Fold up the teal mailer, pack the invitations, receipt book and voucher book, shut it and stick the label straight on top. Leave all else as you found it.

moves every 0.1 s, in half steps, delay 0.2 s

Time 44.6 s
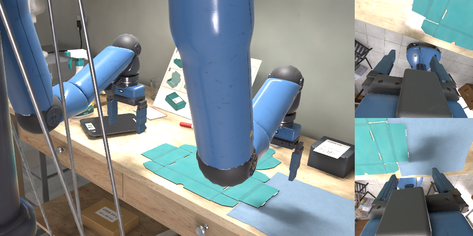C522 R565625463500600500583500444094e524581395 L470620512500600500583500444094e430585447

hold
B502504498
B508513494
L499500502 B516525487
B524536482
B529544478
B531548477
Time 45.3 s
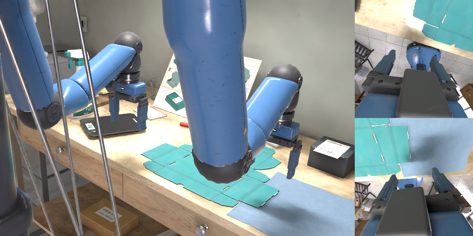C522 R564625468500600501581501441094e520581403 L470620521500600501581501441094e428585458

B530547477
B528542478
B523534482
B516524487
B507512493
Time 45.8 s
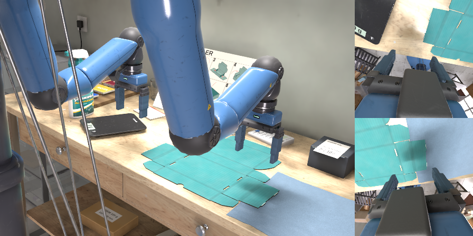C522 R559625487500600500576500435094e512581424 L471621548500600500576500435094e424585487

hold
hold
hold
hold
hold
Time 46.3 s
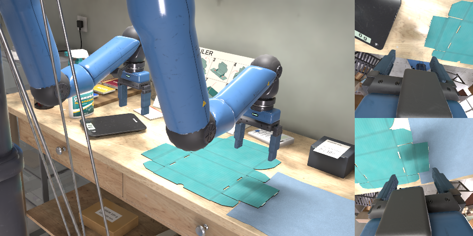C522 R559625488500600500575500434094e511581427 L472620549500600500575500434094e423585490

hold
hold
hold
R500498496
R501498498500500500460 L501498498500500500460
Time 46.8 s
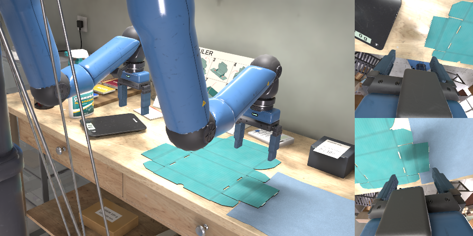C522 R559625489500600500575500434094e510581427 L471621550500600500575500434094e423585490

R515512510500500500460 L523510507500500500460
R540530528500500500460 L558530519500500500460
R557542538 L581542526
R561544540500498500500 L586544528500498500460
R560544537500498500460 L587542526501498498460
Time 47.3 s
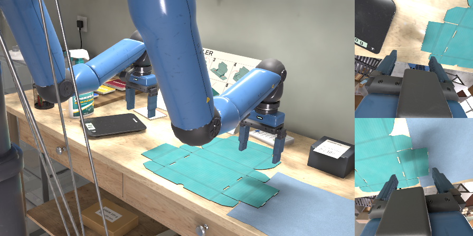C522 R566630493500600500575500434081e516578432 L482626553500600500575500434073e430582495

R560544537503498499460 L586540524501500498460
R542530527503498499460 L586540524501500498460
R518512513501500498463 L585542525501498498470
L562530519
L527510509
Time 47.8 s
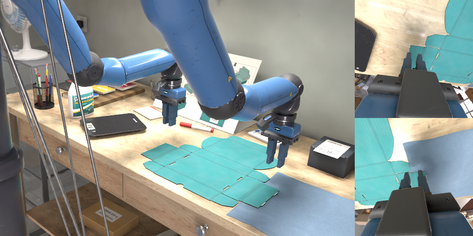C522 R579639501499600500576500435009e527569442 L506638560500600500576500435001e447572507

L504500500
hold
hold
hold
hold
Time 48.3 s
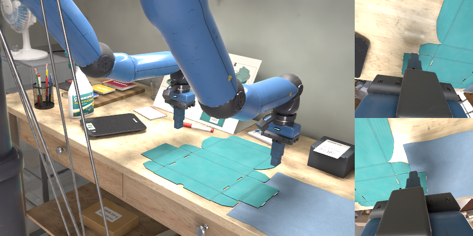C522 R579639501500600500576500435000e526569442 L509639561500600500576500435000e450570508

L501502503
hold
hold
R499502497 L500502500
R499524497 L501524498
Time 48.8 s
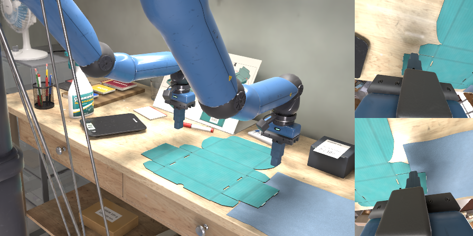C522 R579640501500600500576500435000e526569442 L509639561500600500576500435000e450570509

R502548496 L502548496
R502558496 L503560495
R502556496 L504556497
R501544498 L503544499
R500528500 L501528498
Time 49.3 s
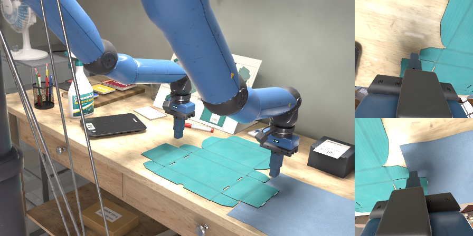C522 R579651500500600500576500435000e528567444 L510651561500600500576500435000e453567511

R497512501 L501512498
R498504499
hold
hold
R496504503 L505502498
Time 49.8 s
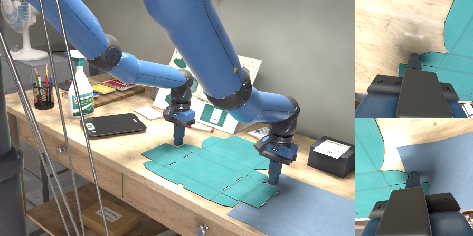C522 R579655500500600500576500435000e530565446 L510655560500600500576500435000e454565512

R492504507 L511502496500502500500
R491504509 L514502494
R492504507 L512500493500500500500
R496502505
R494500504 L506498496
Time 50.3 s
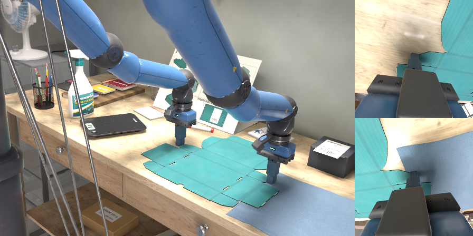C522 R578655502500600500576500435000e529565446 L511655559500600500575500434000e456564512

R494496504 L506494496
R494492504 L506488496
R493484505 L507482495
R490478506 L508478493
R489476508 L509476491
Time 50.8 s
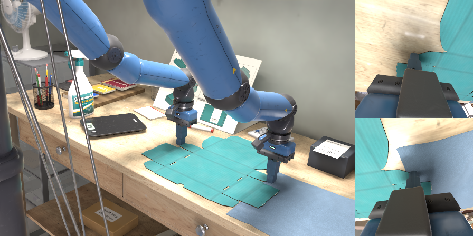C522 R578653502501600499576499435000e528566445 L512653559499600501576501434000e455565511

R489474510 L512474488
R485474513 L515474487
R482474514 L518474486
R480478515 L519476484
R479480516 L519480483
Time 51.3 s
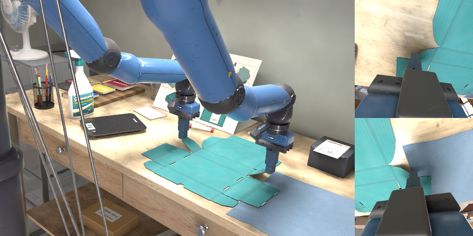C522 R576646504501600500576499435000e526568444 L514646558499600501575501434000e454567509

R479484516 L521484484
R482488514 L518486486
R508494493 L492494507
R534502470502502501500 L466504530
R547526458505502507500 L451528541495500493500
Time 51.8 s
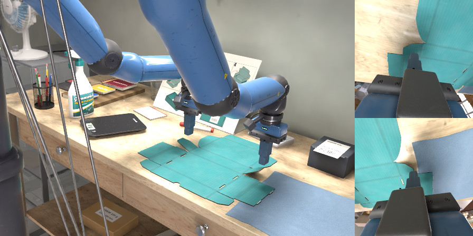C522 R573642506500600500576500435000e524569444 L517642555500600500575500434000e454568507

R547548458510500511500 L452548539490500489500
R529556476510500511500 L471556524490500489500
R506550496509500509500 L495548506492500489500
R484528515507500508500 L518530486495500493500
R470508526506500505500 L530508474496500494500
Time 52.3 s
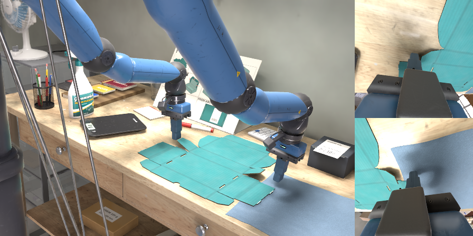C522 R581653499491599507575511435000e533565443 L508653563508599493575489435000e450567514

R470492526511500510500 L528492474490500489500
R476484517515500516500 L518482480484500481500
R482474514517500519500 L517474484484500479500
R481470517518500522500 L519472483483500481500
R474470523514498518500 L526470477485500484500
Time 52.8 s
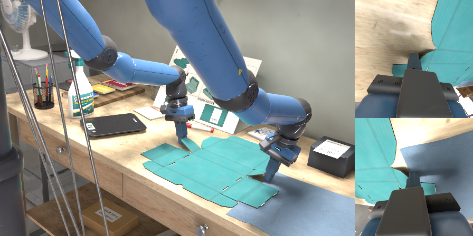C522 R575651504480596518572527437000e533566442 L515651557521596482573473437000e450567514

R466472530510500511500 L534470470490500489500
R457482535504502500500 L542482463500498496500
R452494539499502488500 L547494458510498503500
R452512539495502482500 L544512459519498507500
R459526536494502480500 L541526464520496510500
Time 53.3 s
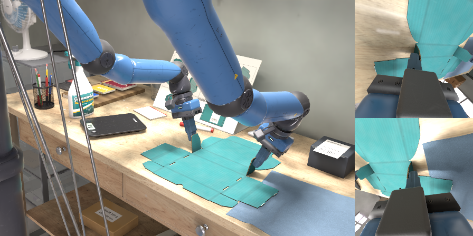C522 R565646513475594525571535439000e527569441 L525646548528594479571465438000e451569510

R470534526492502485500 L530534474513498511500
R481532517491500491500 L520532485506500510500
R491522509495500497500 L510522494
R500506500498500499500 L501504498501500503500
R514474489495500491500 L487476509508500506500
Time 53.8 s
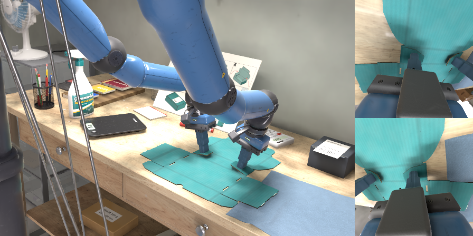C522 R558653519486597519574522436000e522568447 L532653542520597489574478436000e459565507

R526450477491500482500 L474450523514500511500
R540448464488502479500 L459446536520500514500
R548460456488502479500 L449460542519500516500
R534478470491500487500 L464480529513498511500
L488492512
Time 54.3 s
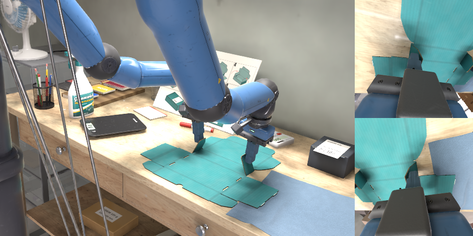C522 R566643512501599511575506434000e519573442 L524643549510599502575494434000e453570503

R503500499
hold
hold
hold
hold
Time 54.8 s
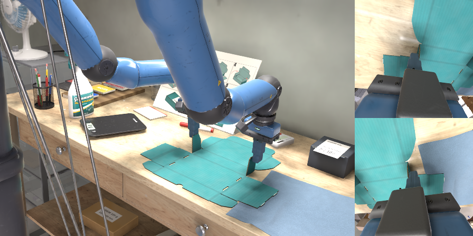C522 R568642511503600509575504435000e519573441 L522642551508600505576497435000e452571503

R508498460496500498500 L454500504500502504500
R518500416493500497500 L411500510503502508500
R521504397494500499500 L392506508501500507500
R521510397495500502500 L391512505497500505500
R518524398494500504500 L394524503496500505500
